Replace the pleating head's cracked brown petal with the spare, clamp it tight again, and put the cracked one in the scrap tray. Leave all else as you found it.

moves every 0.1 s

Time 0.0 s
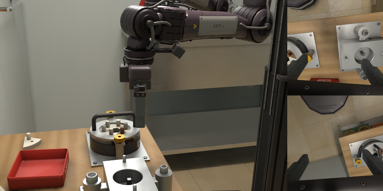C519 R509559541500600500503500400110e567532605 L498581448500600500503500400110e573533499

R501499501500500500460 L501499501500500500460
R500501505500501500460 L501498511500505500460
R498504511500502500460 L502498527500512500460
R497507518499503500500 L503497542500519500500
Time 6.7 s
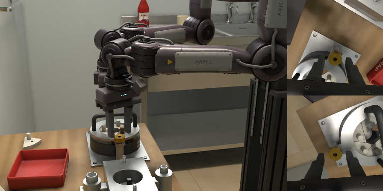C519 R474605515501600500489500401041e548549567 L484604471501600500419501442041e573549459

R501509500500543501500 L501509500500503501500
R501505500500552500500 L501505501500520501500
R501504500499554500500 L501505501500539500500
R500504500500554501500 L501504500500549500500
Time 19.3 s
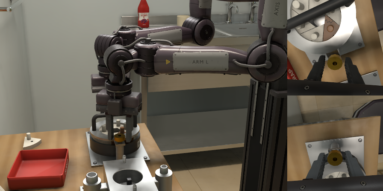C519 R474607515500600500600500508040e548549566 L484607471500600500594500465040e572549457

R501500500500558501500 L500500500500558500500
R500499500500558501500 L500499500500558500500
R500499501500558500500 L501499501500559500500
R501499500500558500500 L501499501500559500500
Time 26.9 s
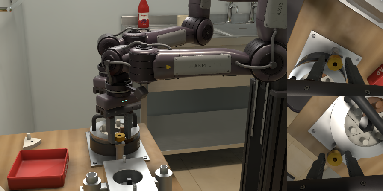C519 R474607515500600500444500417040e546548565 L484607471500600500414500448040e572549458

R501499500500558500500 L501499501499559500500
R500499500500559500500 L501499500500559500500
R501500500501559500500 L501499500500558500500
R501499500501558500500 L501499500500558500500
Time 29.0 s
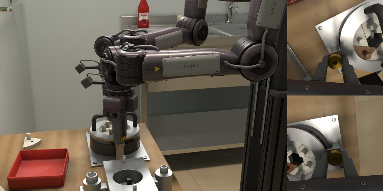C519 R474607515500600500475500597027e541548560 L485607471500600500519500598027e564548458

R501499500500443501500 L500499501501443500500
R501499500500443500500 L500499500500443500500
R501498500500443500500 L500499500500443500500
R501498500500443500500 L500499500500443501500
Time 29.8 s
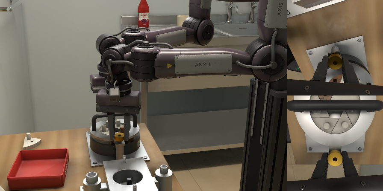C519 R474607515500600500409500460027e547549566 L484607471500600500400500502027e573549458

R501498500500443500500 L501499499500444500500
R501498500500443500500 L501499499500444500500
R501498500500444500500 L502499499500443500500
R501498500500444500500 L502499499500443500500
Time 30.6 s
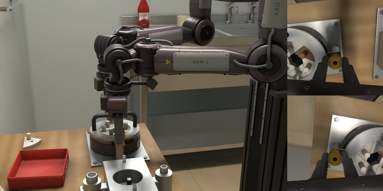C519 R474607515500600500555500417027e548549566 L484607471500600500515500401027e573549457

R501498500500443500500 L503499500500444500500
R501498500500444500500 L503499501500444500500
R501498500500444500500 L503499501501444500500
R501498500500444500500 L503499501501444500500
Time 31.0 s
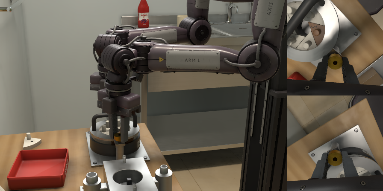C519 R474607515500600500599500488027e544549564 L484607470500600500585500447027e568548458

R501498500500444500500 L502498501501443500500
R501498501500443500500 L502498502501443500500
R501498501500443500500e490498495 L502498502501444500500e494499504
R501498500500444500500e495499497 L502498502501444500500e500500502
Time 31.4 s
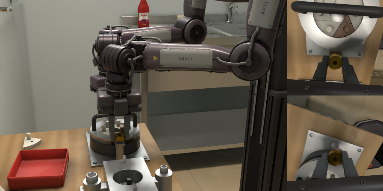C519 R474607515500600500573500568027e540548561 L484607470500600500595500530027e564548459

R501497500500444500500e498500498 L501498502500444500500e500500501
R501497500500443500500e498500498 L501498501500444500500e499500501
R501497500500443500500e499500498 L501498501501443500500e498500503
R501497500500443500500e499500497 L501499501500443500500e498500502
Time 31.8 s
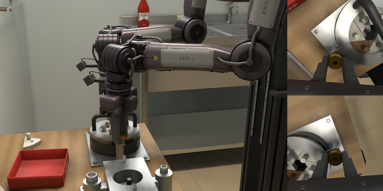C519 R474607515500600500496500600027e540548561 L485607471500600500538500592027e564548459

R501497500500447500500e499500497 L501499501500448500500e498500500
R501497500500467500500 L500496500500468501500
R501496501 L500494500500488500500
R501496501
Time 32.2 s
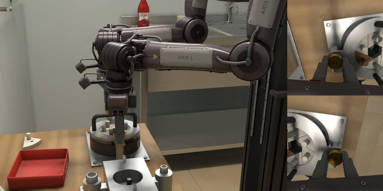C519 R474605515500600500457500590027e541548560 L484605471500600500499500600027e563548457

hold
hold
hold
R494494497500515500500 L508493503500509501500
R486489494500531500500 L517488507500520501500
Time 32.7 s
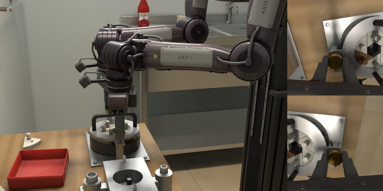C519 R473604514500600500466500594027e541548558 L485604471500600500505500600027e564548455

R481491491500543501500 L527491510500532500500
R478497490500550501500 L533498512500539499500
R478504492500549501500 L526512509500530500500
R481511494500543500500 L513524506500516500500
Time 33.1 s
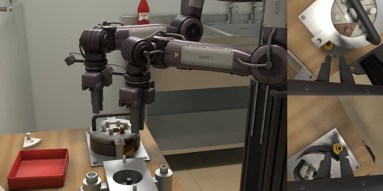C519 R464603510500600500535500594009e535547557 L497604475500600500551500586009e575548450

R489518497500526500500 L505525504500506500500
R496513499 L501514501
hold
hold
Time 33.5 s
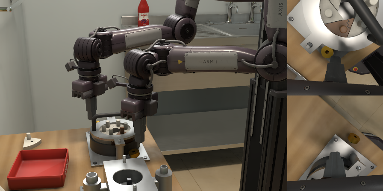C519 R460608509501600500556499583000e531546559 L498611476500600500556500583000e579548459

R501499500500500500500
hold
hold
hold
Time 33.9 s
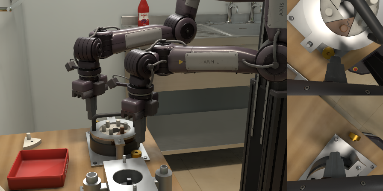C519 R460608509501600500556499583000e531546559 L498611476500600500555500583000e579548459

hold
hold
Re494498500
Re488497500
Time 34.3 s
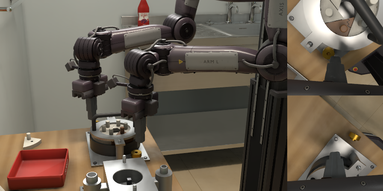C519 R460608509500600500555499583000e530546559 L498611476500600500555500583000e579548459

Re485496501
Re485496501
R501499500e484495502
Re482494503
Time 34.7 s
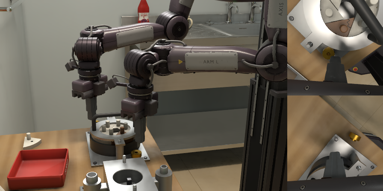C519 R460608509500600500556500583000e524544560 L498611476500600500555500583000e579548459

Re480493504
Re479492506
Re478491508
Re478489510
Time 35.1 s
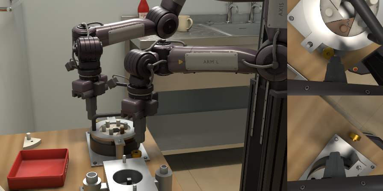C519 R460608509500600501555499583000e516541563 L498611476500600500555500583000e579549459

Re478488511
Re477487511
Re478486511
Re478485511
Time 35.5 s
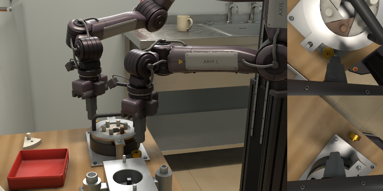C519 R460608509500600501556499583000e507536568 L498611476500600500555500583000e579548459

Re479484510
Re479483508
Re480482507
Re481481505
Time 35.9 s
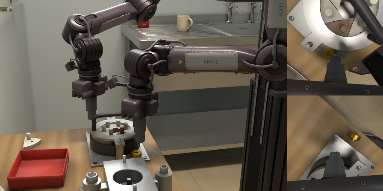C519 R460609509500600501556499583000e498529572 L498611476500600500555500583000e579549459

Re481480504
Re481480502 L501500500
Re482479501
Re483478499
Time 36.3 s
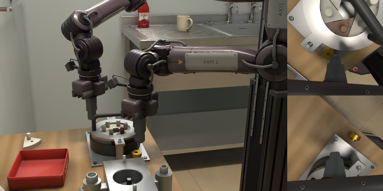C519 R460608509500600501556499583000e490520574 L498611476500600500555500583000e579549459

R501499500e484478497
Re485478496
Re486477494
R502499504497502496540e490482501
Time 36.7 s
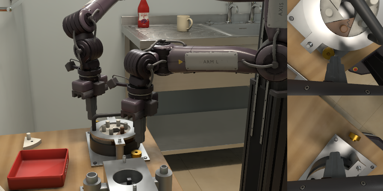C519 R460608509501600500556499583000e483510573 L498611476500600500555500583000e579548459

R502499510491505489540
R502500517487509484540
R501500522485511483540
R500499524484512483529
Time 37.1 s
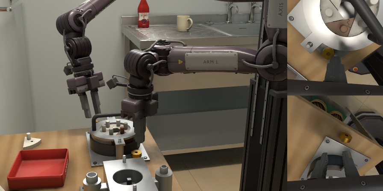C519 R460609517523595479567500574036e484509583 L498611476500600500555500583000e579549459

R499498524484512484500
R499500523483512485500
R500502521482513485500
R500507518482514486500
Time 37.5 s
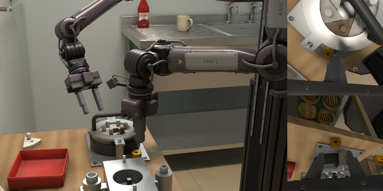C519 R459609527537578450580500559044e488512591 L498611476500600500555500583000e579549459

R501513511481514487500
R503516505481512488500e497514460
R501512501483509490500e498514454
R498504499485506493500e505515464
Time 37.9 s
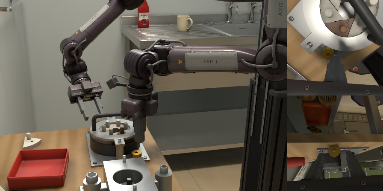C519 R459616530538555426589500546044e489518577 L498611476500600500555500583000e579549459

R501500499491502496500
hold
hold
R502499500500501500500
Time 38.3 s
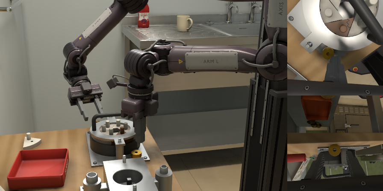C519 R459616530539550423589500545044e491520573 L498611476500600500555500583000e579548459

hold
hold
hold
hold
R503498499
